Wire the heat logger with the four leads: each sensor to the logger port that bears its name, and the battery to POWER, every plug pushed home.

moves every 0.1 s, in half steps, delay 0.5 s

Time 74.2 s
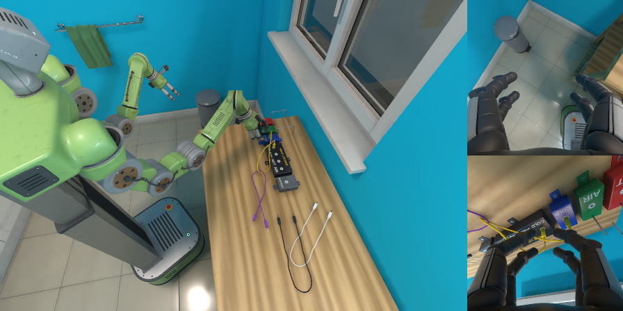C554 R528700431554584499531481593026t518478646i518521646m482522646r482479646e449672374 L404688502529590533562508422091t518556647i518448647m482448647r482552647e358676425

R484486446561518531500 L600496412490558467500t500491500i500512500m500512500r500488500
R488490444556516538500e492526443 L600496414492554461500t500488500i500506500m500506500r500494500e514508504
R490492445553514546500 L600496414494550459500t500488500i500505500m500505500r500495500
R490496443549514552500 L600496414496544459500t500488500
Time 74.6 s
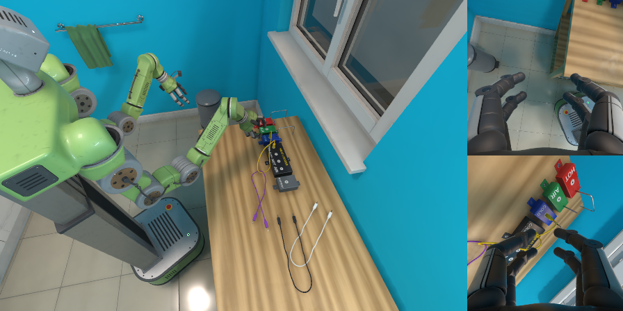C554 R523690428553579531544443569028t518478646i518522647m482522646r482478647e443679360 L426688485546589505525493403068t518546647i518462647m482462647r482538647e362673426

R492498441544512555500 L600496414498538460500t500492498i500514496m500514496r500486496
R495500439538508560500 L595498418500532462500t500498500i500501500m500501500r500499500
R495502437531506564500 L589498425500524466500t500499500
R495504435525506563500 L566496445501516476500
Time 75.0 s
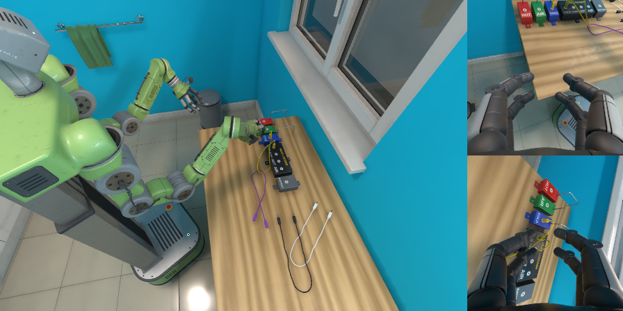C554 R520687420545571555561431539028t518478646i518522647m482522646r482478647e439685347 L445687469559578481487486402046t518536647i518474647m482474647r482526647e367675427

R493506435520504560500 L542498464500508486500
R492504447513500546500 L518498482
R492502463507500531500 L505498494500500496500
R494502481502500516500
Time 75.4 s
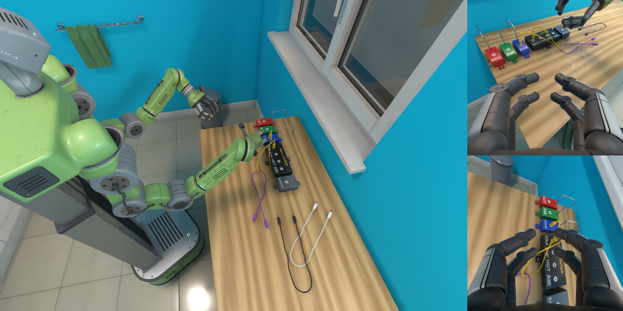C554 R518686407522562575589455510028t518478646i518522647m482522646r482478647e440685338 L469686449569558458452494412023t518522646i518483645m482483645r482517645e373678427

hold
hold
hold
hold
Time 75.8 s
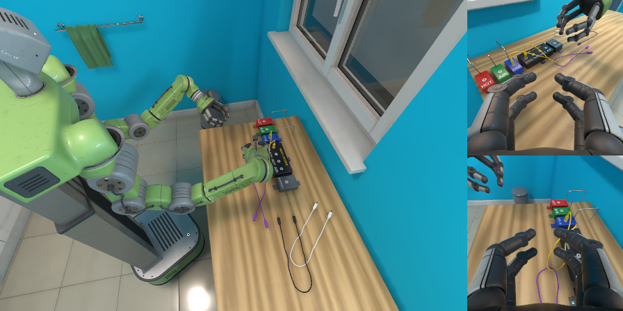C554 R517687395501555583600493504028t518478646i518522647m482522646r482478647e445681333 L479685440572551453445500416028t518522647i518478647m482478647r482522647e376680426

hold
L496498500
R496498500
hold
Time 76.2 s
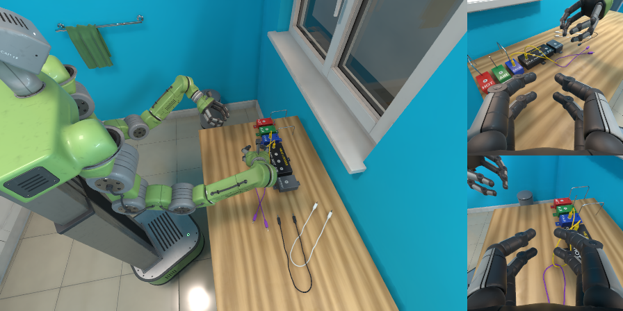C554 R516687393497555584600500504028t518478646i518522647m482522646r482478647e446680332 L479685441573550453445500416028t518522647i518478647m482478647r482522647e376680426

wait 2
B500500497
B502500490
R498498500 B504499479
B505499466
B506499455
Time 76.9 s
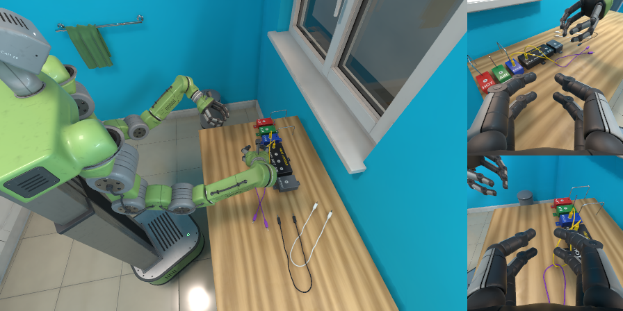C554 R516687393497555584600500504028t518478646i518522647m482522646r482478647e446680332 L479685441573550453445500416028t518522647i518478647m482478647r482522647e376680426

B508499445
B510498438
B511497430
B511497424
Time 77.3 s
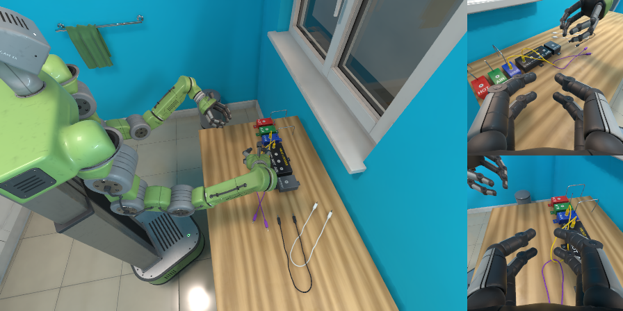C554 R517687389499555584600500501028t518478646i518522647m482522646r482478647e446680330 L482685438571550451443501418028t518522647i518478647m482478647r482522647e379680426

L498498498 B512497420
B512497418
B512497418
B512497419
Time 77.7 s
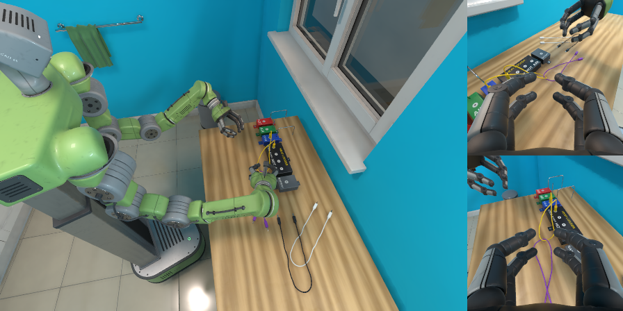C554 R525687364514555583599500483028t518478646i518522647m482522646r482478647e444680320 L498685418561550439429500429028t518522647i518478647m482478647r482522647e393680424

B512498422
B511498428
B510498435
B509498442
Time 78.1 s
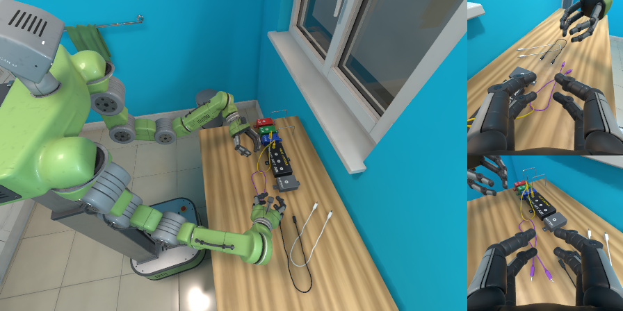C554 R527687329532555577592500461028t518478646i518522647m482522646r482478647e439680305 L514685387546550427415500447028t518522647i518478647m482478647r482522647e412680418

B507498452
B506499462
B504499474
B502500485
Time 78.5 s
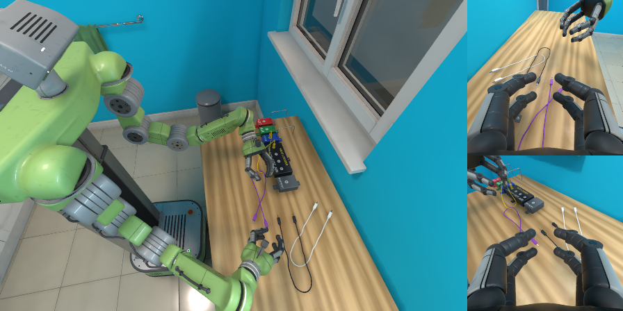C554 R523687296548555568582500442028t518478646i518522647m482522646r482478647e431680292 L523685356529550418406500467028t518522647i518478647m482478647r482522647e430680408

hold
hold
hold
hold
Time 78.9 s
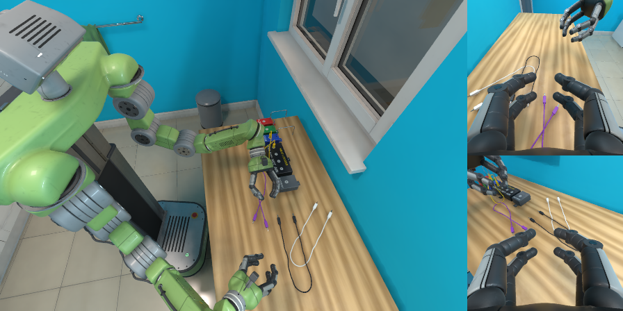C554 R516687277557554561573500432028t518478646i518522647m482522646r482478647e424680285 L524685336518550415402501480028t518522647i518478647m482478647r482522647e440680400

hold
L500520502
L499544506
L499574508
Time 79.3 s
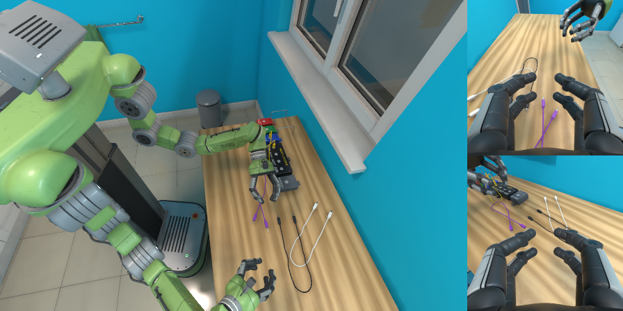C554 R515687275558555560572500431028t518478646i518522647m482522646r482478647e423680283 L524685334516550415402501481028t518522647i518478647m482478647r482522647e442680398

L499592510500498500500
L501598510
L501592508500498500500
L499568506
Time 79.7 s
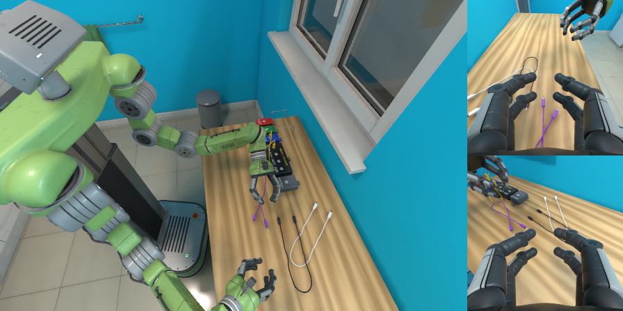C554 R515687275558555560572500431028t518478646i518522647m482522646r482478647e423680283 L524688335516550415402500481028t518522647i518478647m482478647r482522647e442680398

L499542506
L498518504
L498506502500498500500
hold
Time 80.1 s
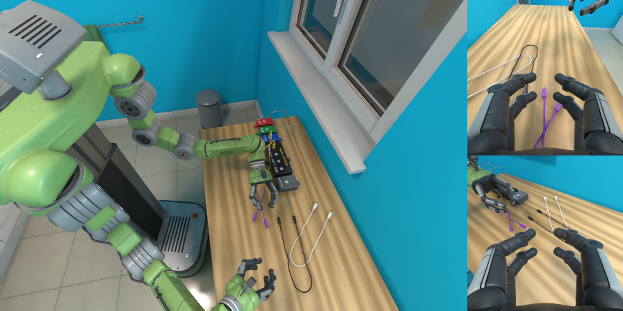C554 R515687275558555560572500431028t518478646i518522647m482522646r482478647e423680283 L525707336517550415402500481028t518522647i518478647m482478647r482522647e438686399

hold
L501508492500496502500t500497500i500503500m500503500r500497500
L502518482497490506500t500497499i500506498m500506498r500494498
L505526476497482512500t500486495i500521492m500521492r500479492
